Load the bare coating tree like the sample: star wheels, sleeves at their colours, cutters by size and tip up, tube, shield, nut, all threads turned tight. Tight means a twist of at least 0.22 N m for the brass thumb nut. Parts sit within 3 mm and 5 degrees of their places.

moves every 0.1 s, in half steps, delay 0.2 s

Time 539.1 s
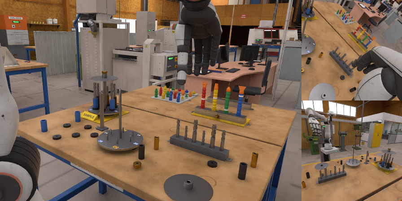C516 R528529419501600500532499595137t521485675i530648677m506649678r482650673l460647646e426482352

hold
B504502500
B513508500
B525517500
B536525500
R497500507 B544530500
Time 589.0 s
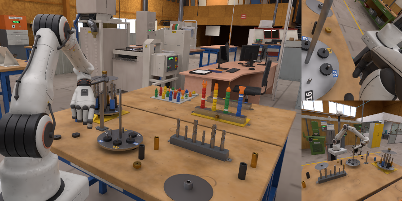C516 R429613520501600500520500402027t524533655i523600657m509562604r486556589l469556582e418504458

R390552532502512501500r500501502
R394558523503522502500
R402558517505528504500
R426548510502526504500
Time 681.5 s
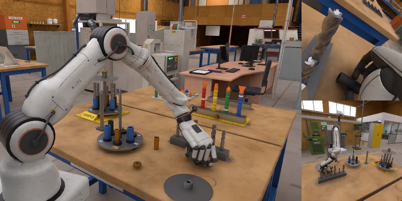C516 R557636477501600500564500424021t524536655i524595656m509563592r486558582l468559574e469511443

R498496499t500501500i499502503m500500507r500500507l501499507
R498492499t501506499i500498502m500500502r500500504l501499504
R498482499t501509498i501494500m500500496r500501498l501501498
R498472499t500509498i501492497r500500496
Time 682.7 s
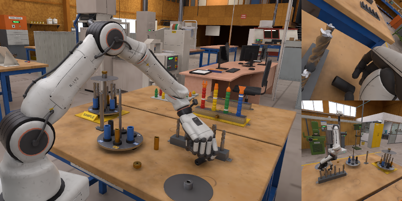C516 R557629477501600500564500424024t524535654i524597656m509562605r486557594l470556584e466508441

R502456501496498505500
R505454507490498510500
R511464512483496517500
R520492516480498522500
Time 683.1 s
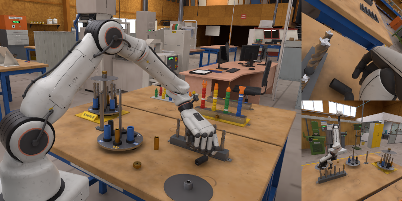C516 R557624477499600499565500424024t524535654i524597656m509562605r486557594l469556584e465507440

R524518514481500523500
R520538513488500516500
R514540511494500508500
R505526504
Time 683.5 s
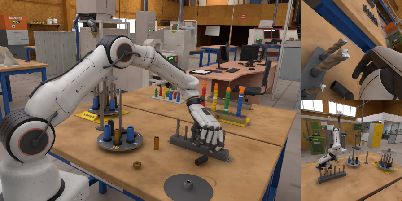C516 R561622480483597484566499425024t524535654i524597656m509562605r486557594l469556584e473518447

hold
R498498499
hold
hold
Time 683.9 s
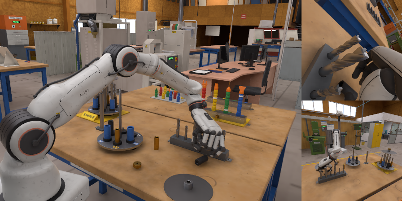C516 R562627481481597482566499425024t524535654i524597656m509562605r486557594l469556584e476525450

R497502500
R497506500
R499508502
R499508502
R497506500
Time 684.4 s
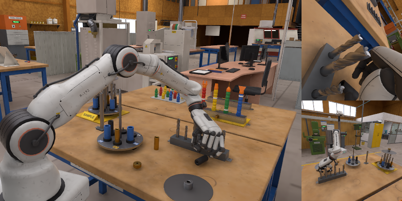C516 R562628481481597482566499425024t524535654i524597656m509562605r486557594l469556584e476526450

R498506499
R498508499
R498508499
R498508499
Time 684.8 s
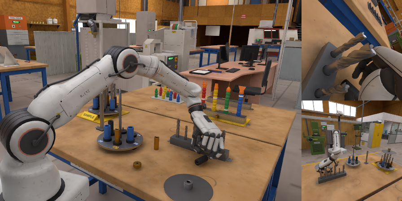C516 R562630481481597482566499425024t524535654i524597656m509562605r486557594l469556584e477527450

R498508499
R497508498
R497508498
R498508499
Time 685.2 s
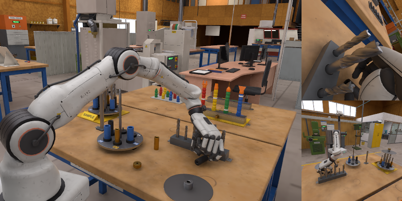C516 R562632481481597483566499425024t524535654i524597656m509562605r486557594l469556584e477528451

R498508499
R498506499
R498506499
hold
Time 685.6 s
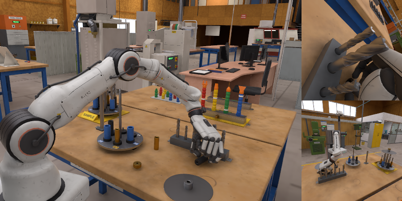C516 R562634481481597482566499425024t524535654i524597656m509562605r486557594l469556584e478529451

hold
hold
Rt500506500i500495500
hold
Ri501495500
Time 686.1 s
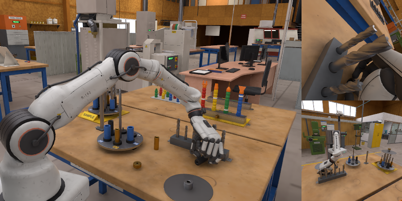C516 R562636481481597483566499425024t524535654i524597656m509562605r486557594l469556584e478529451

Ri501495500
Ri501495500
Rt500502500i500495500
Rt500503500i500495500
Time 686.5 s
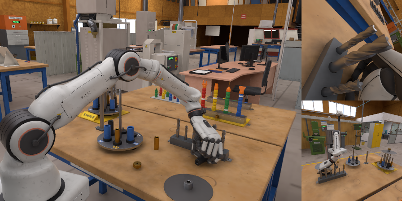C516 R562636481481597483566499425015t524541654i525592657m509562605r486557594l469556584e478529451

Rt500504500i500495500
Rt501500500i500499499
Rt501502499i501497498m500500498r500500497l501500499
Rt501504498i501495497m500499495r500500496l501501496
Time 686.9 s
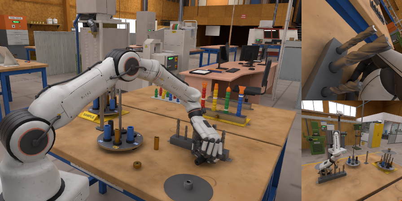C516 R562635481481597483566499425011t524542655i525587657m509562605r486557594l469556584e478529451

Rt500505498r500500496
Rt500507498i501494498m500500495r500500496l501501496
Rm500500495r500500496l501501497
Ri501494498r500500496l501501497
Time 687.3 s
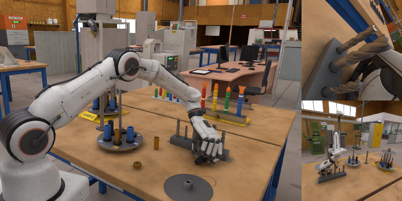C516 R562636481481597483566499425010t525543654i525586656m509561602r486557591l470556581e478529451

Rm500500496r500501496l500501497
Rm500500496r500501496l500500497
Rm500500496r499501496l500501497
Rm500501496r499501496l500501497
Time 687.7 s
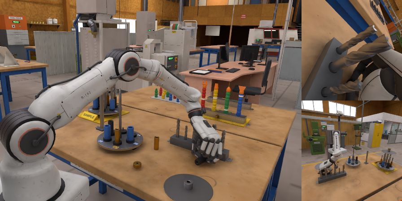C516 R562636481481597483566499425009t524543655i525586657m509561595r486557585l470558577e478529451

hold
Rm500502498r500502498
R497494498
R495488496
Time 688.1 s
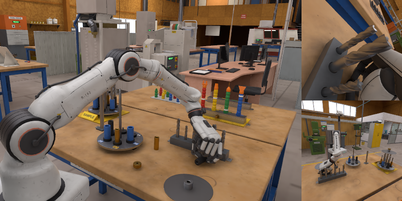C516 R562636481481597483566499425010t524543655i525586657m509562590r486559581l469559573e478529451

R494482495
R491480495
R489480494
R489478491
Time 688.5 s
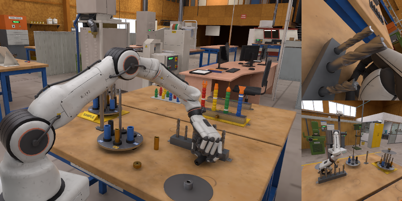C516 R562634481481597483566499425011t524543655i525586657m509564589r486560580l469559573e477527451

R488476490
R484478488
R483478486
R484480485
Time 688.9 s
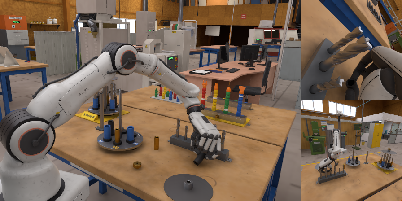C516 R560630479481597483566499425011t524543655i525586657m509564589r486560580l469559573e475523449

R483482483502498497500
R481484482506498492500
R477484481511500486500
R477486481514500483500
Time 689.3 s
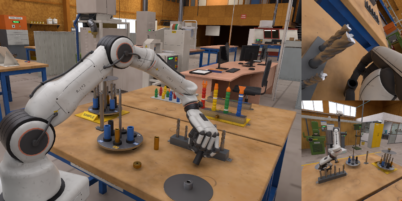C516 R557626477482597483567499425011t524543655i525586657m509564589r486560580l469559573e472517446

R475488480517500483500
R476492478517500483500
R481494482514500486500
R491496493
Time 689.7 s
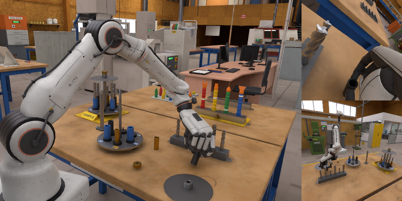C516 R553624473494600494567499426011t524543655i525586657m509564589r486560580l469559573e464505439

hold
hold
R498496499
R498494499
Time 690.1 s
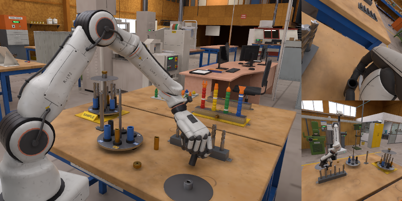C516 R551624471501600500567500426011t524543655i525586657m509564589r486560580l469559573e460501436

R498478499498502503500
R500462497492502507500
R502458497486500514500
R502468497478500524500
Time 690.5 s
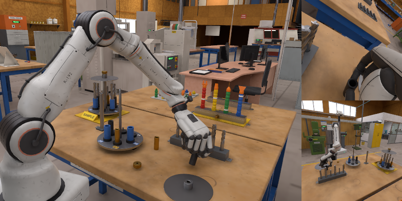C516 R551623471500600499567500426011t524543655i525586657m509564589r486560580l469559573e460501436

R503492502475500528500
R503518505478500528500
R504532508484500520500
R502532507491500511500
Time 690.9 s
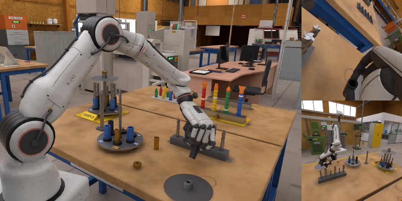C516 R551616470485598485567499425011t524543655i525586657m509564589r486560580l469559573e465506440

R500520503
hold
hold
hold
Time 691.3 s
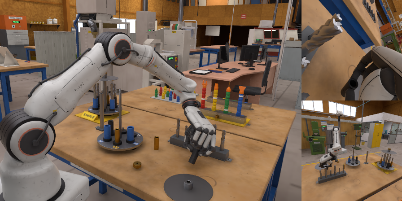C516 R551622471474594477566500425011t524543655i525586657m509564589r486560580l469559573e471516446

Rt501508497i501493497r499501500
R498494499500498500500t502511495i502490495
R497484500500490500500i502489495
R496468502500480500500t502512495i502488495r500501499
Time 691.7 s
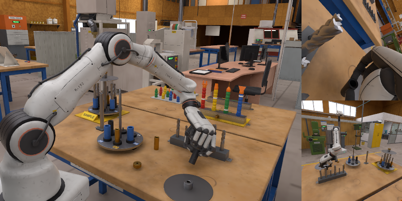C516 R551622471475594477567500425010t524543655i525586657m509564589r486560580l469559573e471515445

R493452505501468498500
R492440507502458497500
R490436510502454497500
R488438511502452497500
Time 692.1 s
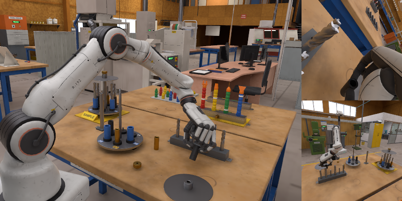C516 R551617472478594474577500436010t525544654i525586657m509564589r486561580l469559573e467510443

R488440516504450498500
R485442519507450498500
R482446519507450498500
R481448521508450499500
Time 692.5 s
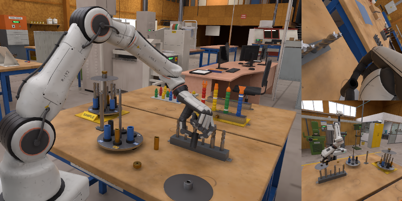C516 R550604475491595470595499469010t525544654i525586657m509564589r486561580l469559573e455497434

R478450524510452500500
R476454524510452500500
R470454527512450502500
R467458532512450504500
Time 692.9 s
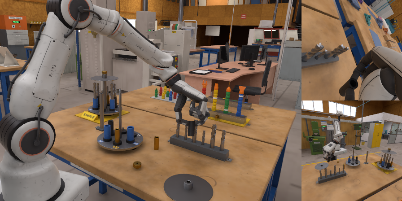C516 R546593480503596473600499506010t525544654i525586657m509564589r486561580l469559573e444489423

R459460539512450504500
R451464542512452504500
R440468549512452507500
R432474556511450509500
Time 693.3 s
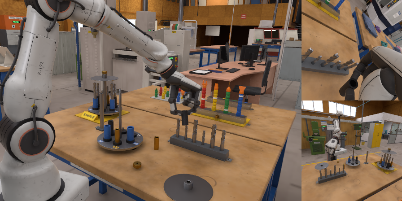C516 R541585487509598481592499539010t525544654i525586657m509564589r486561580l469559573e435484414

R420484562511452512500
R411492567513452513500
R406502566512452514500t500512496
R403512566510450516500
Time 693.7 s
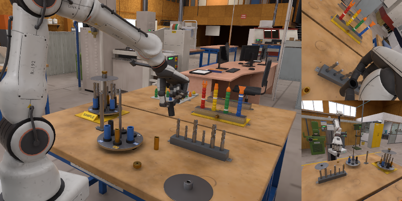C516 R524579501511599493568498574010t525544654i525586657m509564589r486561580l469559573e429482408

R413522558510450516500
R424530550509452517500
R436538541506452518500
R446540536506450518500
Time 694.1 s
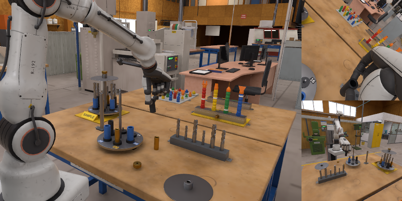C516 R505582515504600501537498593010t524544654i525586657m509564589r486561580l469559573e429483410

R455542528503450518500
R465542521503450518500
R471544517502450517500
R475546516502450514500
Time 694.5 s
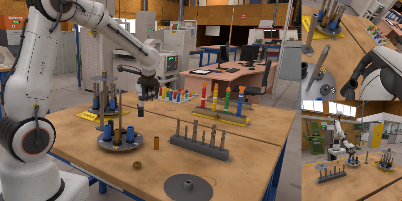C516 R492591522494600502500498600010t524544654i525586657m509564589r486561580l469559573e437485418

R476546514498450512500
R480544512498452512500
R484538510498458509500
R489528507499468504500
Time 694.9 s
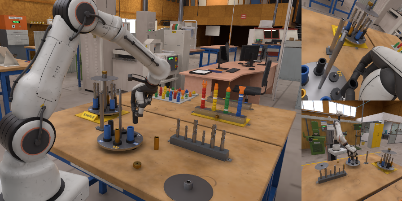C516 R486601526486599497463498593010t524544654i525586657m509564589r486561580l469559573e449493431

R492514504500482503500
hold
R500496497
hold
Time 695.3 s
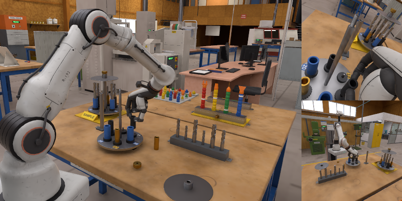C516 R484608527485599493442497581010t524544654i525586657m509564589r486561580l469559573e455500439

hold
R498500499
hold
R497504498
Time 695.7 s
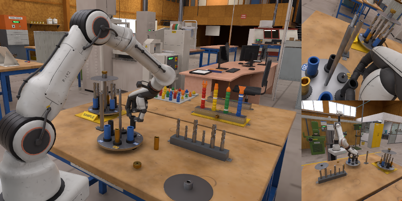C516 R484608527484598493442496581010t524544654i525586657m509564589r486561580l469559573e456500439

R498506499
R498508499
R498506499
R498506499
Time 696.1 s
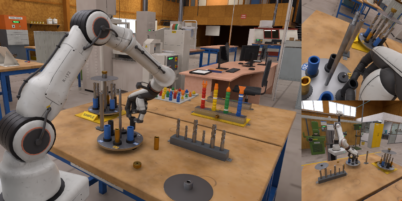C516 R483609527484598493442496581010t524544654i525586657m509564589r486561580l469559573e456500440

R498506499
R500508497
R500508497
R501506498
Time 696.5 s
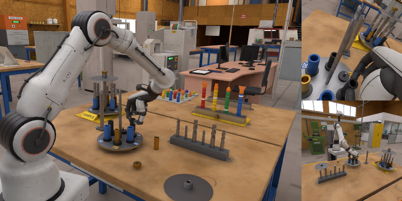C516 R483611527484598493442496581010t524544654i525586657m509564589r486561580l469559573e456501440

R498506499
R498508499
R500508497
R500508497
